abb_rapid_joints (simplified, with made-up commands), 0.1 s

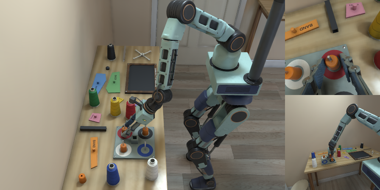R joints -24 52 23 109 -107 39 -47, 531 309 38, 58 -1 -81, -1 -100 0, 39. Torso joints 391. Base. Camera 446 1174 1057, 1 -74 -67, -100 -1 1
MoveAbsJ [-23.8,52.1,23.2,108.7,-106.7,39.0,-46.7], v10, fine, tool0;
g_MoveTo 39.2;
Set_torso [391.5];
Set_base [0.0,0.0,0.0];

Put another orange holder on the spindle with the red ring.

MoveAbsJ [-23.7,51.9,23.2,108.9,-106.8,38.9,-46.6], v10, fine, tool0;
g_MoveTo 44.1;
